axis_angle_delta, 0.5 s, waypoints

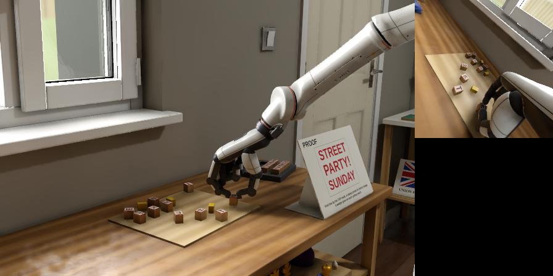R 642 9 784, -1 1 -100, 98 19 -1, 4, tips 24 48 154, 26 83 157, 9 64 89, -14 61 80, -31 60 72. Base. Camera 179 1162 1218, 42 -88 -21, -90 -43 1

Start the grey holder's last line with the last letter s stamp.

position: 0.2 -1.7 -1.0; rotation: -0.08 -0.06 -1.00 8.0; gripper: 0.0; thumb: 0.1 1.2 -0.5; index: 0.2 -1.1 -0.6; middle: 0.0 0.0 0.0; ring: 0.0 0.0 0.0; little: 0.1 0.0 0.0
base: 0.0 0.0 0.0
